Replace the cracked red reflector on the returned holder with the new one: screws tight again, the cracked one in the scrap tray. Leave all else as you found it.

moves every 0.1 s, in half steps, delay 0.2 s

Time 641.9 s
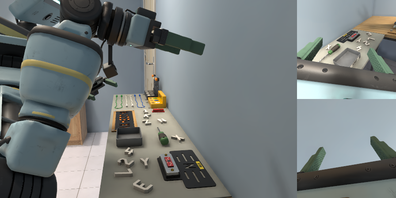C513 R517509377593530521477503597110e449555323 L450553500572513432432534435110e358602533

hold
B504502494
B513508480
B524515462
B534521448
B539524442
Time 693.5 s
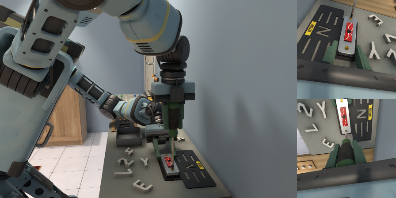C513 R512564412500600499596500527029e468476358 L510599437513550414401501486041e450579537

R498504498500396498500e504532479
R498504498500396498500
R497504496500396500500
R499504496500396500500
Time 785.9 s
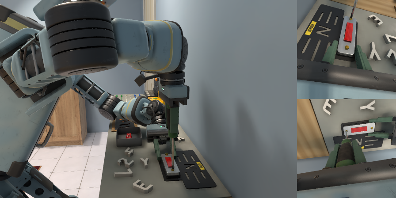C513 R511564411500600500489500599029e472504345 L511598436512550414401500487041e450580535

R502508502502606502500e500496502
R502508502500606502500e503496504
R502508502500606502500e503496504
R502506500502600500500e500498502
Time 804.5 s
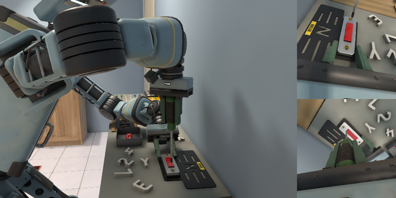C513 R511560415500600500408500538029e474505347 L511598436511550414401500487041e450579535

R500488533500400498500e521496525
R500490535500400498500e520500523
R498492533500400498500e521500527
R498492535500400498500e519498525
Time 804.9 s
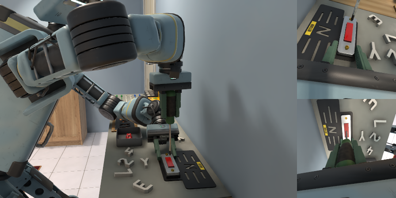C513 R511558422500600500407500463029e478503352 L511598436511550414401500487041e450579535

R498492533500400500500e519500525
R499494531500400500500e519502525
R499496529500400498500e516502522
R498498523500400498500e513504518
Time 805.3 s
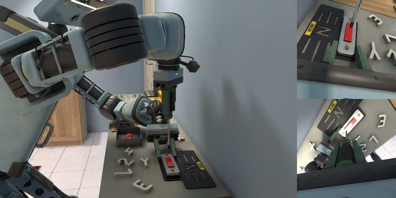C513 R510556430500600500458500409029e483503357 L511598436511550414401500487041e450580535

R497500519500400498500e511504514
R499502514500400498500e510510512
R498502511500406498500
R499502504500442500500
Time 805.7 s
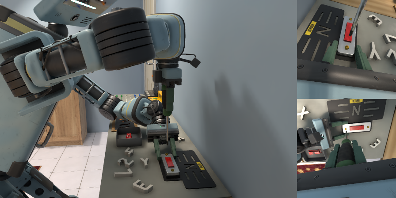C513 R510556435500600500533500406029e486503362 L511598436511550414401500487041e450579535

R500500502500480500500
R500500500
hold
hold
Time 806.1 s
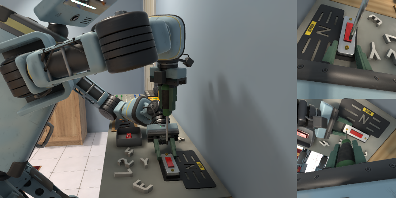C513 R510556436500600500571500430029e487504363 L511598436511550414401500487041e450580535

hold
R498498500
hold
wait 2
R500512498
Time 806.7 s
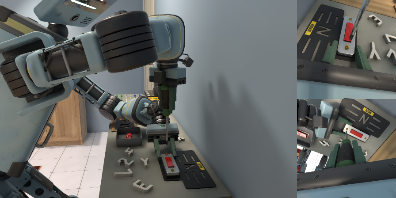C513 R510556436500600500571500429029e487504363 L511598436511550414401500487041e450580535

R499526494
R499528494
R502524498
R500520502
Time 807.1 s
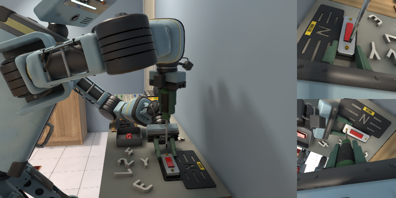C513 R509559436500600500571500429029e487505362 L511598436511550414401500487041e450580535

R500516500
R500514500
R500512500500506500500
R500510500500544500500e502508502
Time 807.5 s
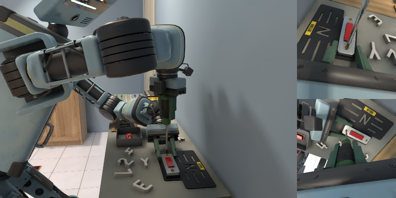C513 R510564436500600500571500429029e487507362 L511598436511550414401500487041e450580535

R500510498500588502500e500504498
R502510498500606502500e500500500
R500510498500610502500e497496496
R500510498500610500500e497496496
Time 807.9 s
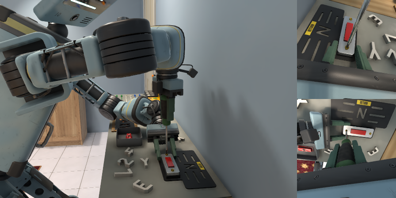C513 R509564435500600500534500406029e487507362 L511598436511550414401500487041e450579535

R500510498500610500500e498494498
R500510498500610502500e498492500
R500510498500602502500e500498502
R500510498500564500500
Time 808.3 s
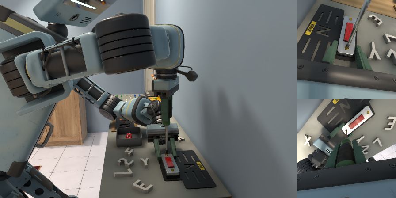C513 R509564435500600500454500411029e486506361 L511598436511550414401500487041e450579535

R500510498500524500500
hold
hold
R500510500500546500500
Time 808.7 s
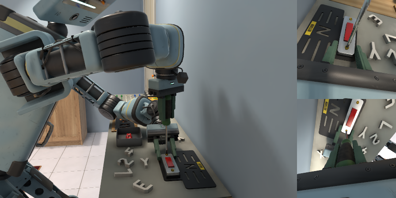C513 R509564435500600501424500435029e486505361 L511598436511550414401500487041e450579535

R500510500500592502500
R500510500500608502500e500498502
R498510500500610502500e500500502
R498510500500610502500e500498502
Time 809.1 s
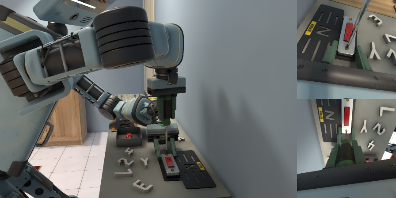C513 R509564435500600500404500474029e486503362 L511598436511550414401500487041e450579535

R498510500500610502500e498490502
R500508500500610502500e498490502
R500506500500608502500e501496504
R500508500500610502500
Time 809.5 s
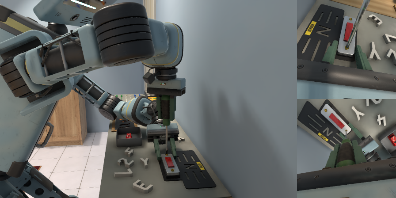C513 R509564435500600500415500553029e486502362 L511598436511550414401500487041e450579535

R500508500500610502500
R500506502500610502500e499488504
R500506502500610502500
R500508502500610502500e501494504
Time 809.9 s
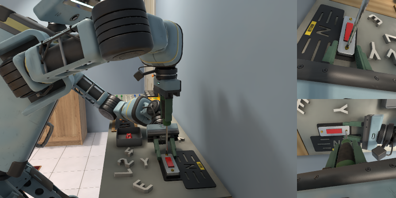C513 R509564436500600500482500598029e485499363 L511598436511550414401500487041e450579535

R500508500502610502500e501498504
R502506500502608502500e498492502
R502506500502602502500
R502496500500564502500
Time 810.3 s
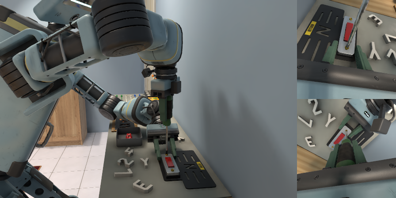C513 R509564436500600500560500580029e485497364 L511598436511550414401500487041e450579535

R500488500500516502500
R500488500500460500500e499504496
R500494500500416498500e501510496
R500498500500400498500
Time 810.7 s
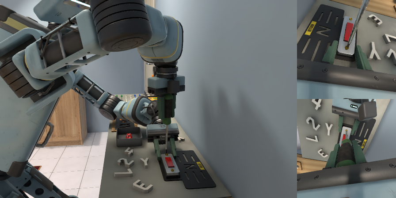C513 R509563436500600500582500557029e484494364 L511598436511550414401500487041e450579535

R498498500500398498500e504514497
R498500498500396498500
R500502498500396498500e504516497
R500500498500396498500
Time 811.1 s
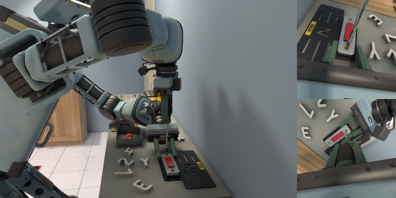C513 R509562436500600500521500598029e485497363 L511598436511550414401500487041e450579535

R500500498500396498500e502512498
R500498498500396498500
R500500498500396498500e502510498
R500500500500396498500e504514499
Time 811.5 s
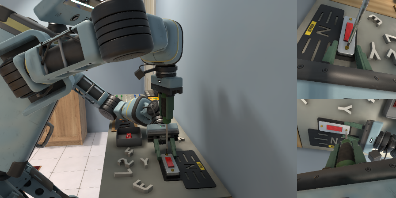C513 R509562435500600500445500583029e485499362 L511598436511550414401500487041e450580535

R500500500498396498500
R502500500498396498500e504512501
R502500498500394498500
R502500498500394500500
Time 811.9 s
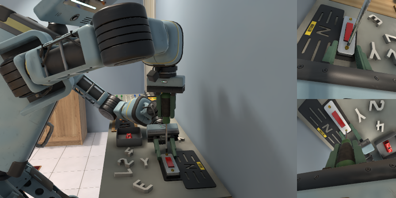C513 R509562435500600500402500519029e485502362 L511598436511550414401500487041e450579535

R502500500500396500500e502508500
R502500502500396498500e504514501
R500500500500396498500
R500498500498396498500e504512501
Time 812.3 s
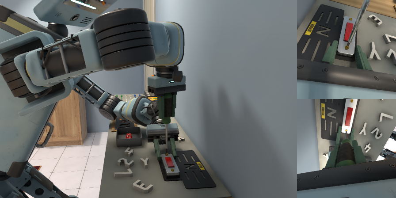C513 R509562435500600500418500443029e486504361 L511598436511550414401500487041e450580535

R500500500498396498500
R502500502500396498500
R500500502500396498500e502508502
R500500502500396498500
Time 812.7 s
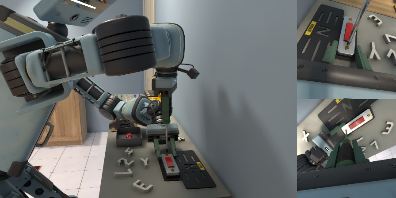C513 R509562435500600500484500401029e487506361 L511598436511550414401500487041e450579535

R500502500500402500500
R500508500500438500500e502510500
R500518500
hold
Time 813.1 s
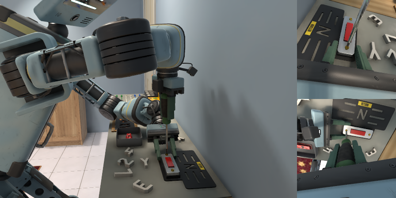C513 R510563435500600501554501416029e487507361 L511598436511550414401500487041e450580535

R500506500
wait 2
R500508500500544500500
R498510500500588500500e500498500
R498510498500604502500
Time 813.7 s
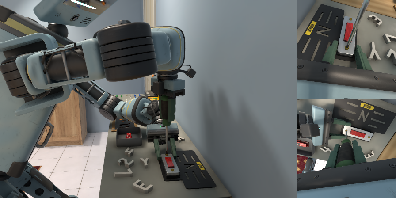C513 R509564435500600500557501418029e487509361 L511598436511550414401500487041e450580535

R500510498500606502500e497496496
R500510498500608502500e500502498
R498510498500606502500
R498510498500606502500
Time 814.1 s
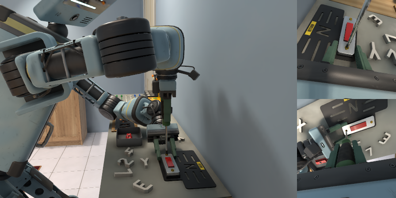C513 R509564435500600500489500401029e487507361 L511598436511550414401500487041e450580535

R498510500500606502500e500498502
R498510500500606502500
R498510500500606502500
R498510500500608502500e500496502
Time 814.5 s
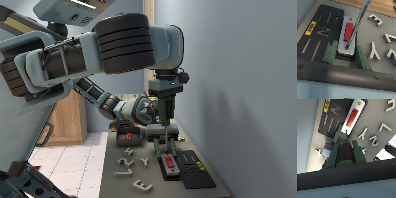C513 R509564435500600500422500438029e486506361 L511598436511550414401500487041e450579535

R500510500500608502500
R500510500503606504500
R500510500502606502500e498494498
R498510500500606502500
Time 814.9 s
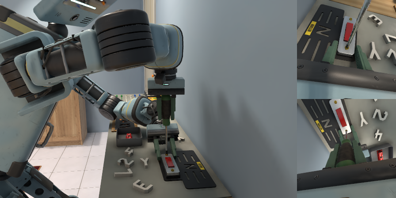C513 R509564435500600500401500513029e486504362 L511598436511550414401500487041e450579535

R498510500500606502500e500496502
R500510500500608502500e500498502
R500510500503608504500e501498504
R500510502502606502500e501496504
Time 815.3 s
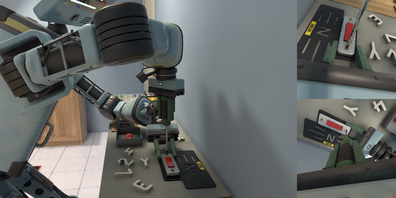C513 R509564436501600500439500580029e486501362 L511598436511550414401500487041e450579535

R500510502500606502500e501492506
R500510502501606504500e501494504
R502510500502606502500e498492502
R500510500502606502500e498494500
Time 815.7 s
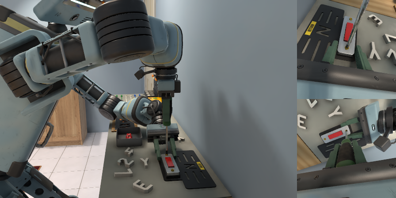C513 R509564436500600500515500599029e486500363 L511598436511550414401500487041e450579535

R500508500502600502500
R500498500500564502500
R500490500500516502500
R500488500500460500500
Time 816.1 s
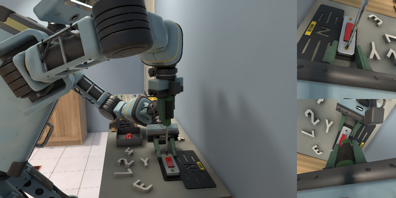C513 R509564436500600500580500561029e485497364 L511598436511550414401500487041e450579535

R500494500500418498500e501510496
R498500500500400498500
R498500500500396500500e503516495
R500500498500396498500
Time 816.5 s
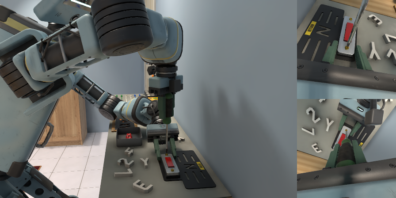C513 R509563436500600500564500577029e485497363 L511598436511550414401500487041e450580535

R500500498500396498500
R498500500500396498500e501510496
R500500500500396498500
R500500498500396498500e502512498
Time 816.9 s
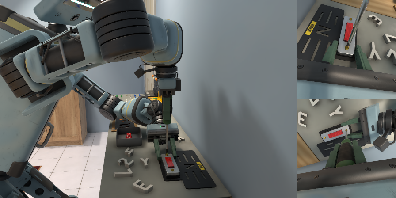C513 R509563436500600500490500599029e485499363 L511598436511550414401500487041e450579535

R500498498498396498500
R500500498498396498500e504516497
R502500500500396500500
R502500498500396500500
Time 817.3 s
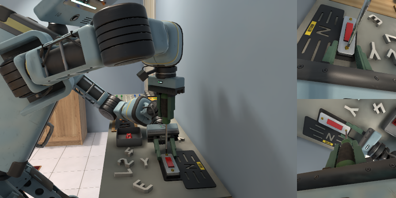C513 R508563435500600500422500562029e486502362 L511598436511550414401500487041e450580535

R502500498500396498500e502512500
R500500500500396498500
R500500500500396498500
R502498500500394498500e502508502
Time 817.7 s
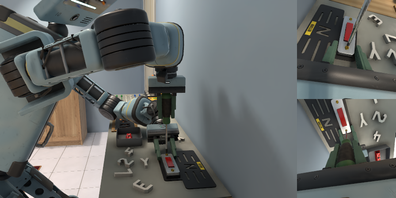C513 R509563435500600500401500488029e486504361 L511598436511550414401500487041e450579535

R502500500498394498500
R502500500498396498500e505512503
R500500502500396500500
R500500502500396500500
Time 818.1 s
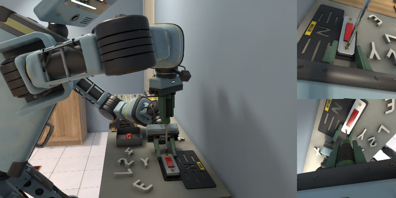C513 R509563435500600500440500420029e486506361 L511598436511550414401500487041e450580535

R500500500500396498500e502510500
R500500500500396498500
R500502500500402498500
R500510502500440498500
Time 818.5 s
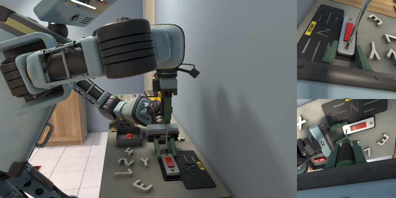C513 R509563435500600500514500401029e487508361 L511598436511550414401500487041e450579535

R500516500500480500500e505516503
R500512500e502510502
R500510500500500500500e500502500
Re500504498
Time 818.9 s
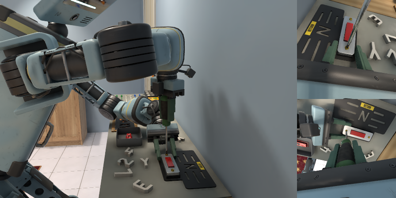C513 R509564436500600500558500418029e487510361 L511598436511550414401500487041e450579535

hold
hold
R500510500500544502500
R500510498500590502500e500500500
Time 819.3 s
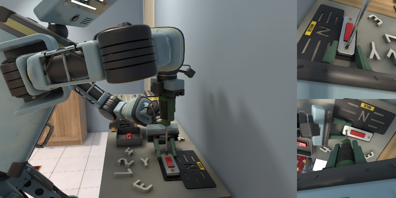C513 R509564436500600500558500419029e487510362 L511598436511550414401500487041e450580535

R500510498500606502500e500502498
R500510498500606502500e500500500
R498510498500606502500e498494498
R498510498500606502500e498494498
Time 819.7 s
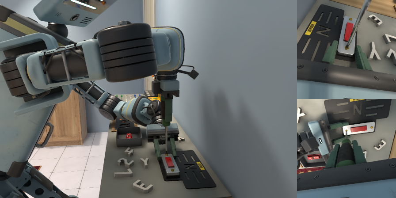C513 R509564435500600500510500400029e487509361 L511598436511550414401500487041e450579535

R498510498500606502500e500500500
R498510500500608502500e500496502
R500510500500608502500e500494502
R500510500502606502500e498494498
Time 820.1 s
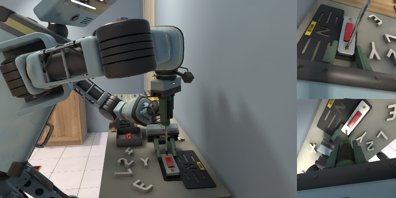C513 R509564435500600500436500423029e487507361 L511598436511550414401500487041e450579535

R500510498502606502500e498496498
R498510500502606502500e500500502
R498510500500606502500e500498500
R498510500500608502500e501496504
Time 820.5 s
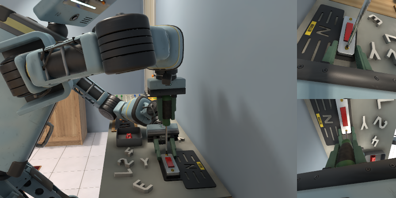C513 R509564435500600500400500492029e486505362 L511598436511550414401500487041e450579535

R500510500500608502500
R500510500502606502500
R500510500502606502500e498494498
R500510502500606502500e500496500
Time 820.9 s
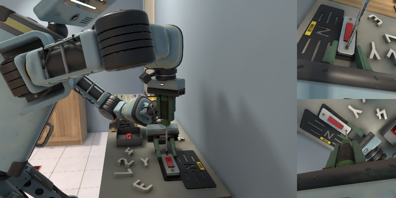C513 R509564436500600500425501566029e486504362 L511598436511550414401500487041e450579535

R500510502501608504500e501494504
R500510500502608502500e498494500
R500510500502606502500e498494498
R500510500502606502500e501498504
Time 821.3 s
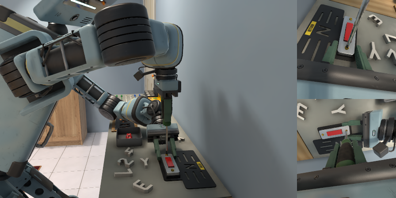C513 R509564436500600500494500600029e486501363 L511598436511550414401500487041e450579535

R502510502501606504500e501494504
R502508500501600504500e500496502
R500498500502564502500e498496498
R498490500502516500500
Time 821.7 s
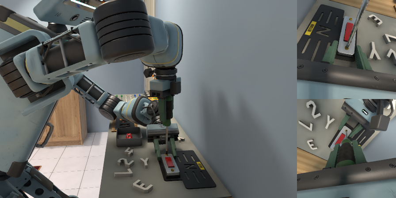C513 R509564436500600500567500574029e486499363 L511598436511550414401500487041e450580535

R498488500500460500500
R500494500500418498500
R500498500500400498500e501510496
R500500500500396498500
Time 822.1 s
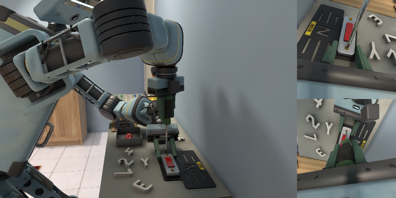C513 R509563436500600500576500565029e485498363 L511598436511550414401500487041e450579535

R500500498498396498500e504514499
R498500498500396498500
R500500498500396498500e502512498
R500500500500396498500
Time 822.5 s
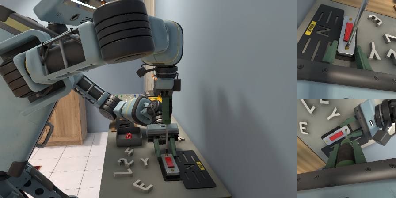C513 R509563436500600500509500600029e486501363 L511598436511550414401500487041e450579535

R500500500500396498500e502510500
R500500498500396498500
R500500498498396498500e501510496
R500500498498396498500
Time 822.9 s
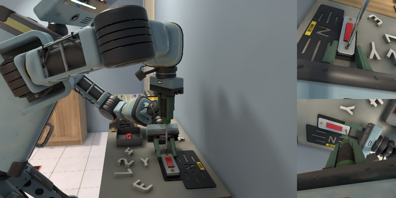C513 R509563436500600500435500576029e486503362 L511598436511550414401500487041e450579535

R502500500500396500500e502510500
R502500500500396500500
R500500500500396498500e502510500
R500498500500394498500
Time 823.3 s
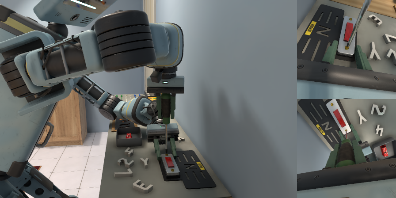C513 R509563435500600500400500507029e486505361 L511598436511550414401500487041e450579535

R502500500498394498500e504514499
R502500500500396498500
R500502500500396498500
R500500500500396498500e502510502
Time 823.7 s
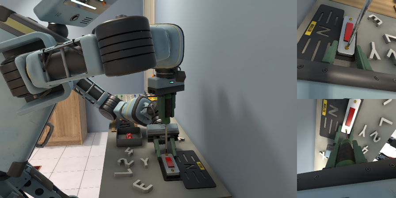C513 R509563435500600500426500433029e487507361 L511598436511550414401500487041e450579535

R500498502498396498500
R500500500498396498500
R500498502500396498500e502508502
R500502502500402500500
